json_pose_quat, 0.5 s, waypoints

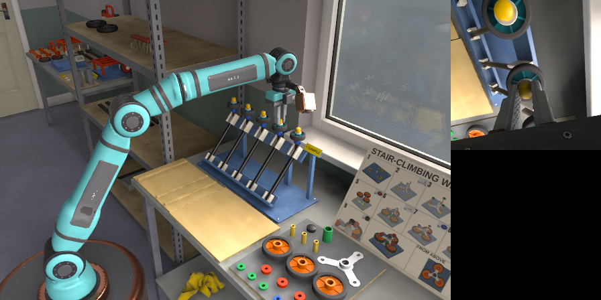R 455 747 279, 1 1 -100, 18 98 1, 16. Base. Camera 1237 -387 924, -60 63 -49, 74 68 -2
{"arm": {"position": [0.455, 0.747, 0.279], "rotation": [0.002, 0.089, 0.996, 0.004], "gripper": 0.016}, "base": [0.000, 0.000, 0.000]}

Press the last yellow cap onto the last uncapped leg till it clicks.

{"arm": {"position": [0.455, 0.749, 0.283], "rotation": [0.002, 0.088, 0.996, 0.003], "gripper": 0.000}}
